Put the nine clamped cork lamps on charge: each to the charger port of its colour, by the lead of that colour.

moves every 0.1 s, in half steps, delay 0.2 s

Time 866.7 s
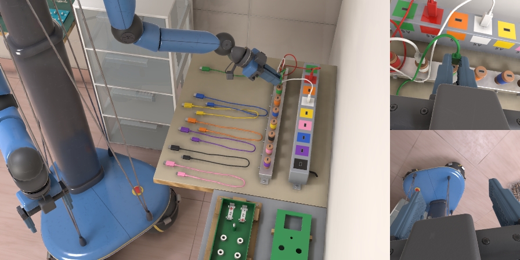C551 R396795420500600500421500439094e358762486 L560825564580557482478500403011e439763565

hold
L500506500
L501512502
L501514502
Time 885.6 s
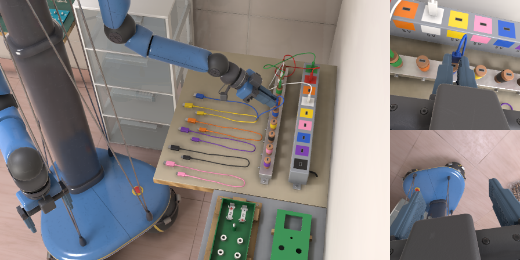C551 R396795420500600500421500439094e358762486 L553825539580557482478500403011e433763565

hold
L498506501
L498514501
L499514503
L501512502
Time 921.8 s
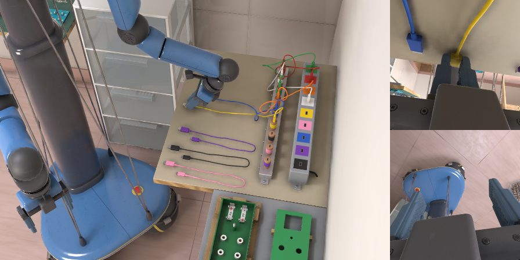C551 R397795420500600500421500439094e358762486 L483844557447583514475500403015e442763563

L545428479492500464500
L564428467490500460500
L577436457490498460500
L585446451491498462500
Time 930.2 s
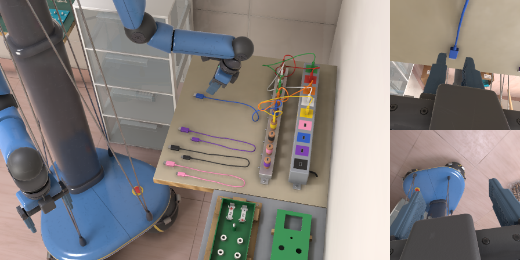C551 R396795420500600500421500439094e358762486 L502834565458590513470500405026e449762564

L464536513508500521500
L475530508504500514500
L484522503
L494510501
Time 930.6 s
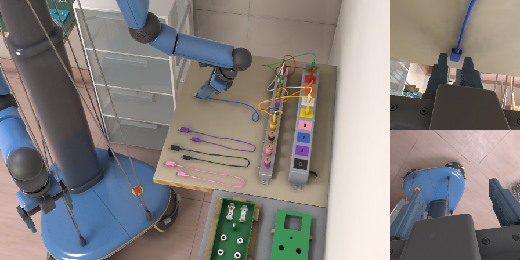C551 R396795420500600500421500439094e358762486 L493843568446582517470500405023e452762563

hold
hold
L501500502500500500477
hold
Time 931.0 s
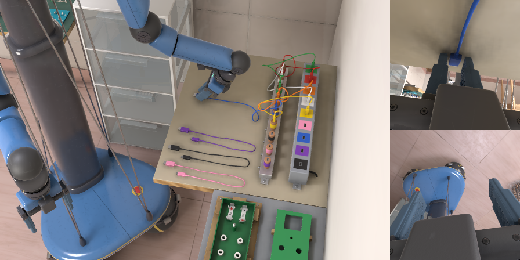C551 R396795420500600500421500439094e358762486 L492845568445582517470500405023e453761563

hold
hold
hold
hold
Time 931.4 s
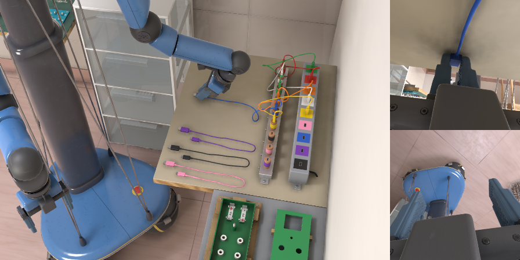C551 R397795420500600500421500439094e358762486 L492845569445582517470500405015e453761563

L500496500499500498500
L501480497498500492500
L505462496495500485500
L514446491492498475500
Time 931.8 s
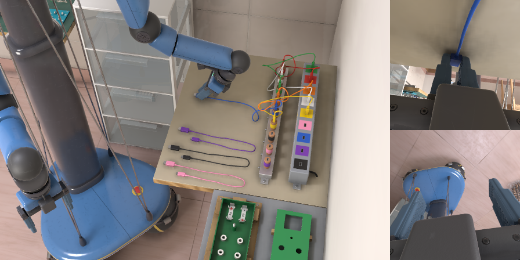C551 R397795420500600500421500439094e358762486 L492844568446583517470500405015e453762563

L525432484491498467500
L545426474488498461500
L564428467487498459500
L579436460490498460500
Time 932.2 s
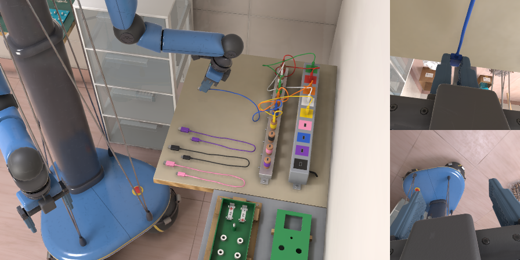C551 R397795420500600500421500439094e358762486 L496833566462592512471501404015e440763564

L589444458490498460500
L594454455488500461500
L596460455489500463500
L598468449489498463500
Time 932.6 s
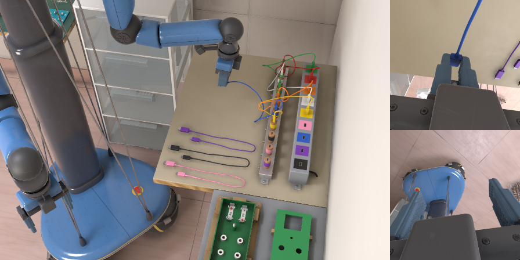C551 R396795420500600500421500439094e358762486 L512819558491599505473502404015e438763564

L597474447489498463500
L595480444490498465500
L593486440490498465500
L591494435489500463500
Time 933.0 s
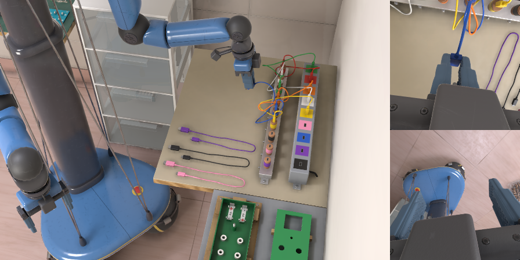C551 R396795420500600500421500439094e358762486 L536811546522598496474502403015e444763563

L588498429489500463500
L582506426489498463500
L574512423488498461500
L566522420488498457500
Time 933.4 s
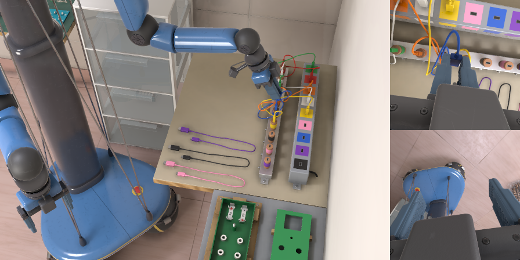C551 R397795420500600500421500439094e358762486 L556810532547588489476501403015e451762560

L557532420488498457500
L541538432489498459500
L523540447490500465500
L510538464494502478500
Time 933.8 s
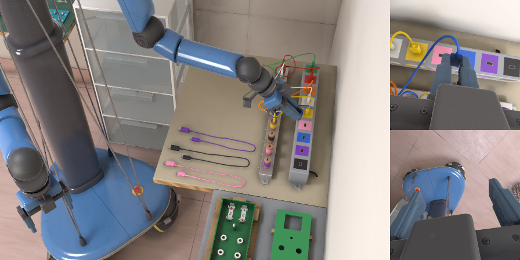C551 R396795420500600500421500439094e358762486 L570815514571568484478500402015e456760556

L503534483
L502520495499500498500
L499508498
hold
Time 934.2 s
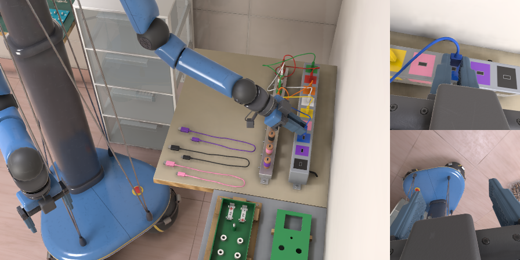C551 R397795420500600500421500439094e358762486 L573823508580557482478500403015e459759553

L498500501
hold
hold
L501500502
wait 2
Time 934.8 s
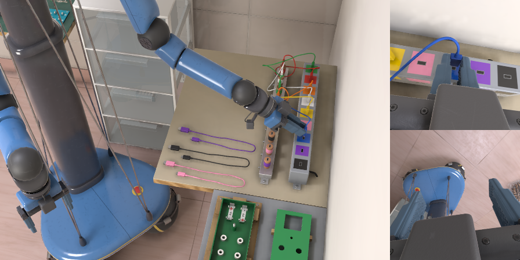C551 R396795420500600500421500439094e358762486 L572823508580557482478500403015e460759552

hold
L501506502
L501512502
L500514500
L502514499
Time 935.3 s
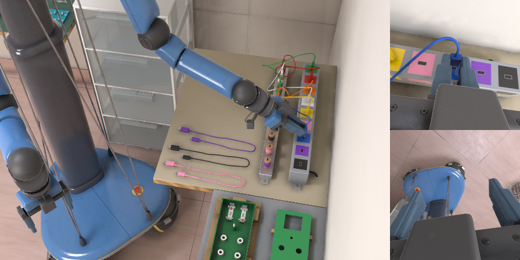C551 R396795420500600500421500439094e358762486 L573824508580557482478500403015e460759552

L500522500
L500530500
L501534502
L499536503
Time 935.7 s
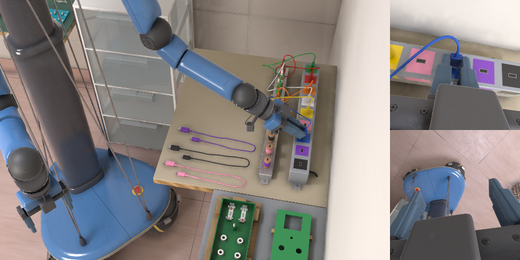C551 R396795420500600500421500439094e358762486 L573827508580557481478500403015e462758551

L499532503
L499530503
L499516503
L499502503
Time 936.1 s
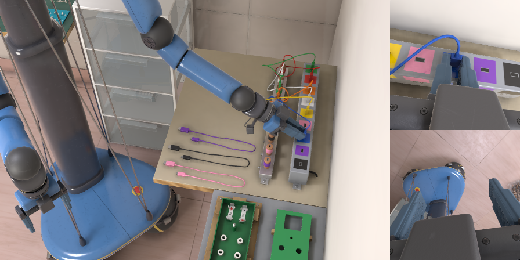C551 R396795420501600500421500439094e358762486 L573828508582554481478500403015e464757550

L499498503
hold
hold
L501498502501500502510
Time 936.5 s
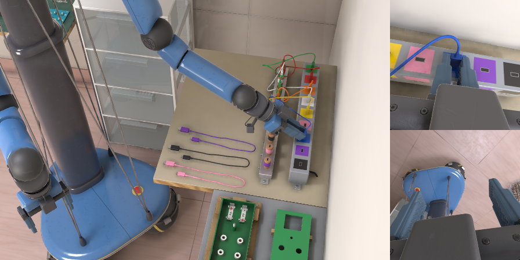C551 R397795420500600500421500439094e358762486 L573828508580557481478500403015e462758551

L501498502501500502505
hold
hold
L496498502
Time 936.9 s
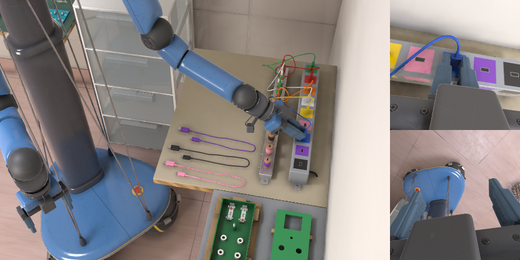C551 R396795420500600500421500439094e358762486 L573828508580558481477500403015e462758551

L484486503
L472474507
L467464509504500514500
L460456510508500531500
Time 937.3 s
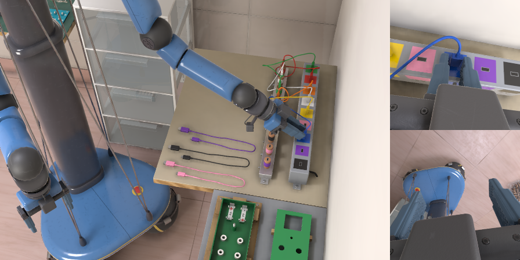C551 R397795420500600500421500439094e358762486 L572827508580558482478500403020e460759552

L448450507510502544500
L435448509512502549500
L420452509513502551500
L408462511513502551500
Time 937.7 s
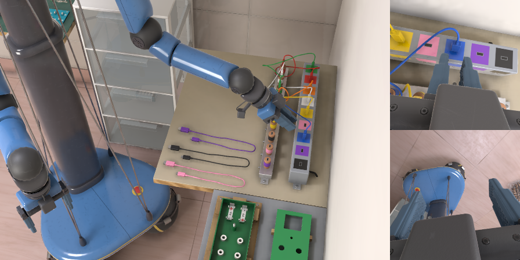C551 R396795420500600500421500439094e358762486 L562817510566573484477500403020e454761555

L396474514513502551500
L390486515515502550500
L385502515514502549500
L385516515513500547500
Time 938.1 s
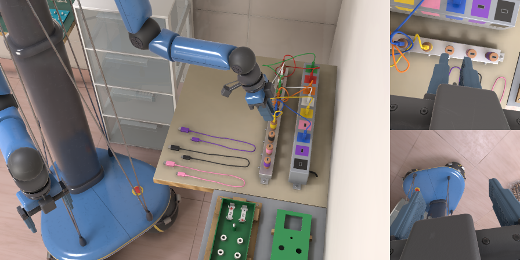C551 R397795420500600500421500439094e358762486 L543809512535593491475500403020e453761556

L389532513512500545500
L395542512512502543500
L404556512512500543500
L414566510512500543500
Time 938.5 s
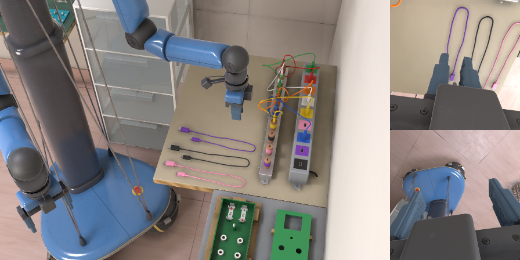C551 R396795420500600500421500439094e358762486 L521811515505600499474501403020e450762556

L436570506510502540500
L461564505509502533500
L479550503507500523500
L492536502505500515500
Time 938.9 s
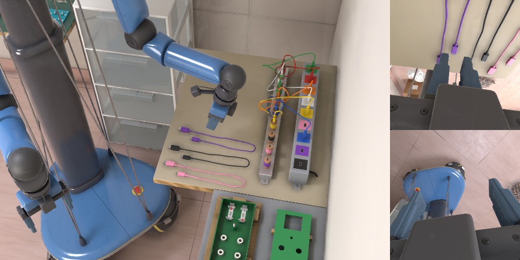C551 R396795420500600500421500439094e358762486 L501824517474596508473500404020e451761555

L498518501502500508500
L500504500
hold
hold
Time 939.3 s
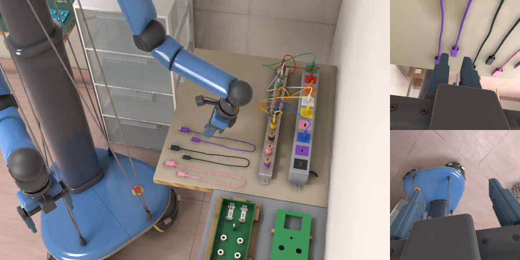C551 R397795420500600500421500439094e358762486 L497834517458590512472500404020e457760551

hold
hold
L501500497
hold
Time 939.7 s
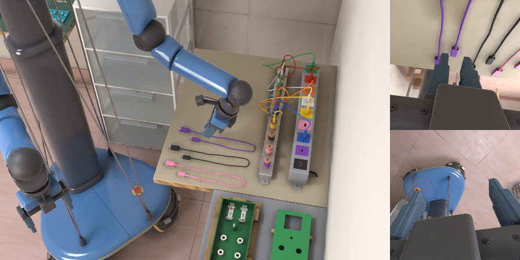C551 R396795420500600500421500439094e358762486 L497834517458590512472500404020e457760552

hold
hold
L483516506503500507500
L465532510504498514500
L461538512505498520500
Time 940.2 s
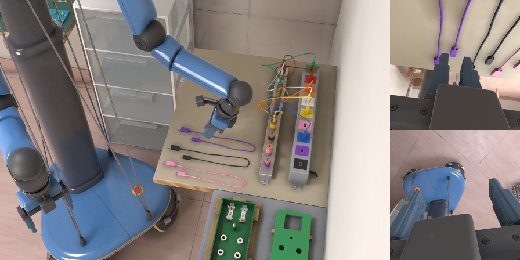C551 R397795420500600500421500439094e358762486 L497834517458590512472500404020e457760551

L463536511506498522500
L473530508
L485522505502500504500
L493512503
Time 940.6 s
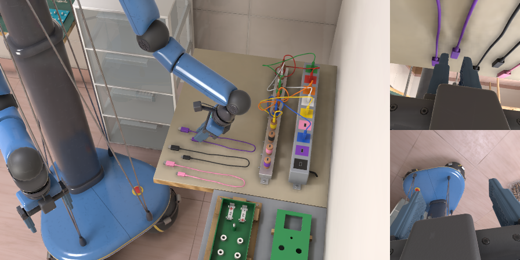C551 R396795420500600500421500439094e358762486 L489842519446583515474500404020e460758549

hold
hold
hold
L500500500500500500480
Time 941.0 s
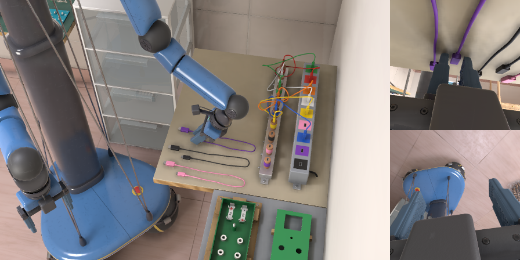C551 R397795420500600500421500439094e358762486 L487845520445582515474500404020e461758549

hold
hold
hold
L500496500499500498500
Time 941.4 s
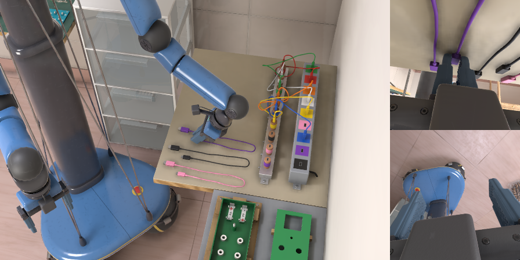C551 R397795420500600500421500439094e358762486 L487845520445582515474500404011e461758549

L502486499498500490500
L504472498496500482500
L510460493493500472500
L521452488490498465500
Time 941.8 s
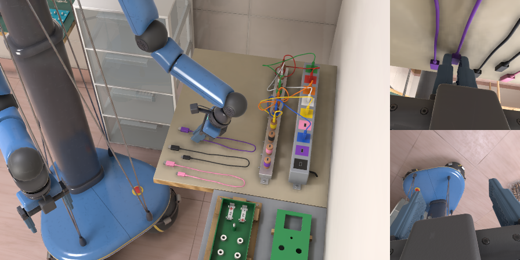C551 R397795420500600500421500439094e358762486 L488844520447584515474500404011e458759550

L536446478488498457500
L552446469488500452500
L566452462488500451500
L577458457486498451500
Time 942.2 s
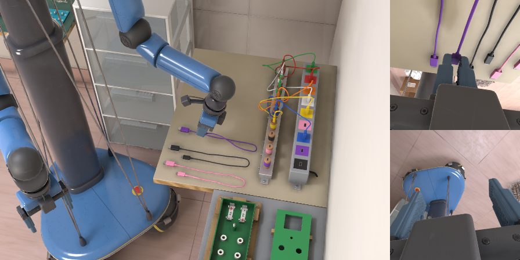C551 R396795420500600500421500439094e358762486 L494832516476597507475501403011e446762558

L581464452486498451500
L586468448488500451500
L586476448488500451500
L587482450488498451500
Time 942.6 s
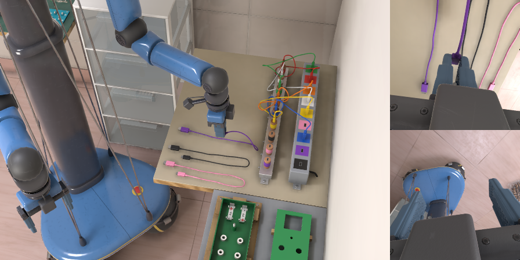C551 R397795420500600500421500439094e358762486 L508824508508600499476501403011e442763559

L583490452488498451500
L579498456487500449500
L570506460487500449500
L559510465488498451500
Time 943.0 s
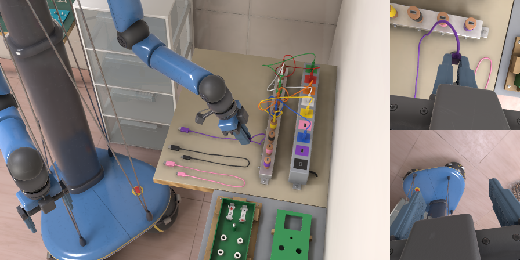C551 R396795420500600500421500439094e358762486 L529820496547588490477501403011e444762557

L541514474488500457500
L525518484489500463500
L513520490492500475500
L506520495496502486500
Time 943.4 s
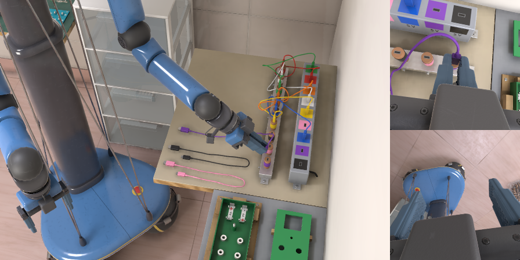C551 R397795420500600500421500439094e358762486 L540821490572568484478501402011e445762555

L504514498
hold
hold
hold
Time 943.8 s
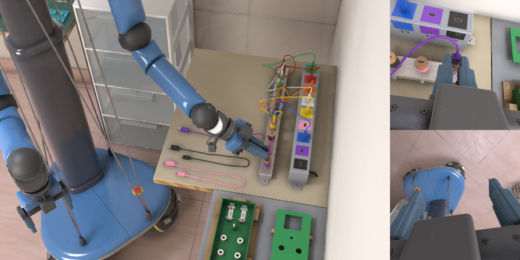C551 R397795420500600500421500439094e358762486 L542825488580557481477500403011e446762554

hold
hold
L498500501
hold
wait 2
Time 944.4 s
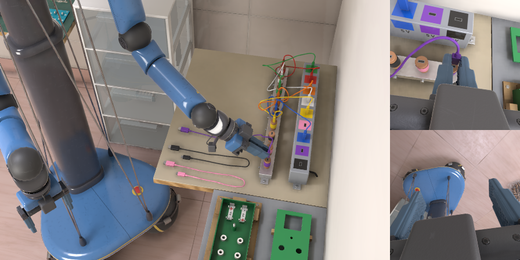C551 R397795420500600500421500439094e358762486 L542825488580558481477500403011e446762554

L501506502
L501512502
L500514500
L500514500
L498520501
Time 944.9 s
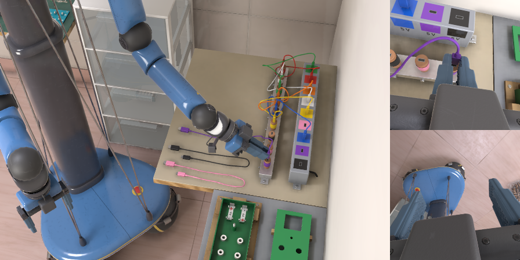C551 R396795420500600500421500439094e358762486 L542827488580558481477500403011e446762554

L498526501
L498532501
L499538503
hold
